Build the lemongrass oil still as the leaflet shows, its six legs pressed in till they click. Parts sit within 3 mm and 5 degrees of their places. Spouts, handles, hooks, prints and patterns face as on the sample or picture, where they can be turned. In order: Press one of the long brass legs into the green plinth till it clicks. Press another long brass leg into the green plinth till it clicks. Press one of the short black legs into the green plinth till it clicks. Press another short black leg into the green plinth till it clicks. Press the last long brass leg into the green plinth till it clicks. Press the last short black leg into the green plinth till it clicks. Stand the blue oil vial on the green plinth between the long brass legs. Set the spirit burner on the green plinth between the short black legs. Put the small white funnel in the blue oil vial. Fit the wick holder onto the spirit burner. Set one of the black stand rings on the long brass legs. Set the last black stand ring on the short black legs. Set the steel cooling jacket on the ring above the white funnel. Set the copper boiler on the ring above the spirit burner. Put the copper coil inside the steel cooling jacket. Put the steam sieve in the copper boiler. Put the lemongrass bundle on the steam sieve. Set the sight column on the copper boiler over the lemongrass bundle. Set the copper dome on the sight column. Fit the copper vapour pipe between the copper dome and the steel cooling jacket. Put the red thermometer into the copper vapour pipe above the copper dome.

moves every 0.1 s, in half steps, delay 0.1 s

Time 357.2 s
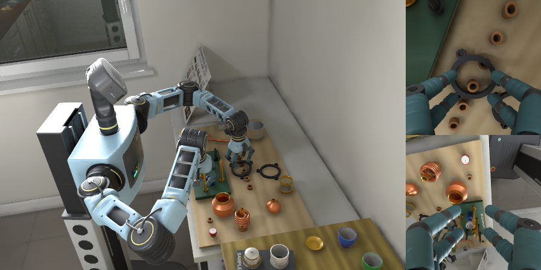C534 R482706495501594534400500500031t519476631i519523631m481523631r481478631e455678409 L519751574504599514583489554039t519529630i519474630m481474630r481525630e467696625

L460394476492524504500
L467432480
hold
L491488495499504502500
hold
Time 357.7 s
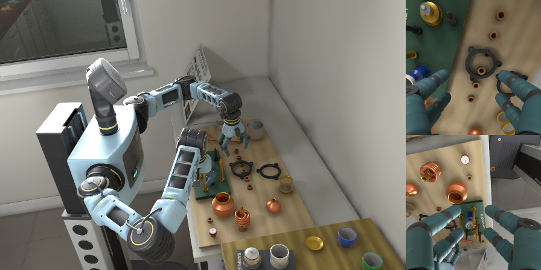C534 R482706495501594534400500500031t519476631i519523631m481523631r481478631e455678409 L513733571504599510590492543066t519541631i519459631m481459631r481541631e466691626

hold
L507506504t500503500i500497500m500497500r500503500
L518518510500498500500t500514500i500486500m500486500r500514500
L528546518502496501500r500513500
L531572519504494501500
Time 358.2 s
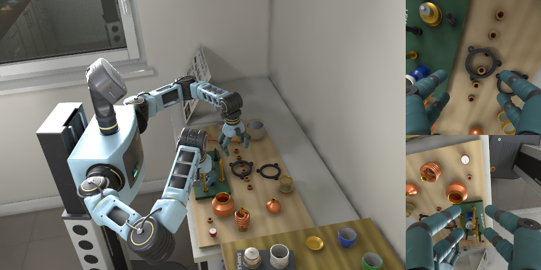C534 R482706495501594534400500500031t519476631i519523631m481523631r481478631e455678409 L514733571503599510590493543075t519546631i519455632m481455632r481545631e466691626

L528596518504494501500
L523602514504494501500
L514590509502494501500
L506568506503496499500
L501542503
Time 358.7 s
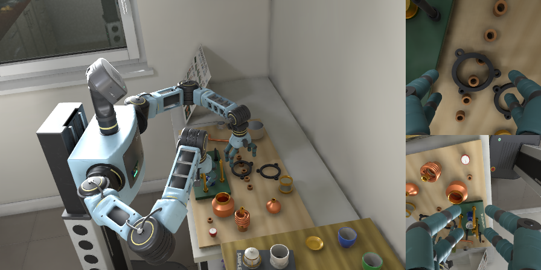C534 R482706495501594534400500500031t519476631i519523631m481523631r481478631e455678409 L520750574501599512588494546094t519555631i519445631m481445631r481554631e467697624

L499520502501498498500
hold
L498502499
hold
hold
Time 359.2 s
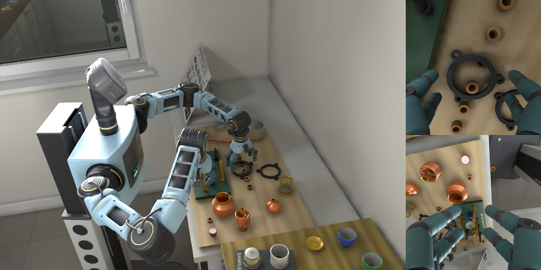C534 R482706495501594534400500500031t519476631i519523631m481523631r481478631e455678409 L520756575501599512588493548094t519555631i519445631m481445631r481554631e467698624

L498506499
L498514499
L498524499
L498530499
L498530499
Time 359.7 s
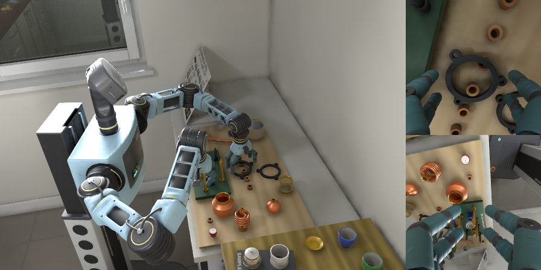C534 R482706495501594534400500500031t519476631i519523631m481523631r481478631e455678409 L520758575501599512588493548094t519555631i519445631m481445631r481554631e467699624

L498526499
L498522499
L498516499
L498510499
L498504499500500500500
